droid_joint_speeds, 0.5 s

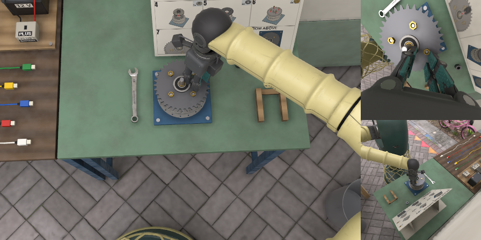R joints 123 21 65 98 127 75 1, 686 56 133, -12 7 -99, 89 -44 -13, 29. Torso joints 509. Camera 310 -22 1115, 25 8 -97, 31 -95 0

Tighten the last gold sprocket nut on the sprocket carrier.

[-0.04, -0.07, 0.03, -0.09, -0.10, 0.03, -0.25, 0.75, 0.000]
